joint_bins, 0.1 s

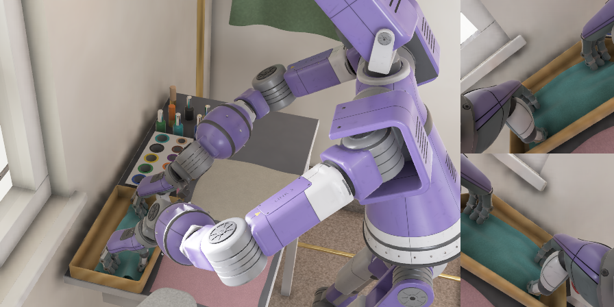R joints 72 11 -86 76 20 -67 78, 530 38 21, 0 0 -100, 100 0 0, 41, tips 15 19 125, 21 75 125, 4 75 125, -12 76 122. L joints 78 47 -96 91 28 -45 74, 530 210 21, 0 0 -100, -100 0 0, 42, tips 15 -19 124, 21 -76 126, 4 -75 125, -12 -76 122. Torso joints 495. Base. Camera 66 1254 1281, 17 -76 -63, -97 -25 4

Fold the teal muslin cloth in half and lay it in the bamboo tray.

128 128 128 128 128 128 128 114 128 128 128 128 128 128 128 128 128 128 128 128 128 128 128 128 128 128 128 115 129 128 129 128 129 128 128 128 128 128 128 128 128 128 128 128
